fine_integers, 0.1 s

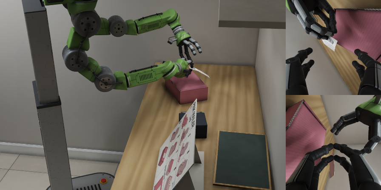R 620 -40 1030, 70 64 -33, 34 11 94, 0, tips 18 -6 146, 18 7 146, -18 7 146, -18 -6 146. L 669 17 1058, 23 -68 -70, -9 70 -71, 110, tips 18 63 147, 18 -63 147, -18 -62 146, -18 62 146. Base. Camera -163 -1822 1931, 25 84 -48, 95 -30 -3
62014,-3972,103004,10671,20198,15319,0,1839,-571,14610,1842,722,14635,-1842,726,14629,-1842,-614,14613,66870,1686,105804,-2532,27295,-11286,10966,1807,6290,14653,1842,-6276,14664,-1842,-6214,14645,-1842,6233,14631,0,0,0

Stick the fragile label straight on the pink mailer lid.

59970,-2321,102493,8582,20594,17255,0,1838,-314,14505,1842,280,14475,-1842,352,14499,-1842,-138,14409,66851,1679,105818,-2528,27294,-11289,10920,1806,6271,14609,1842,-6248,14615,-1842,-6245,14597,-1842,6243,14622,-8,-15,1
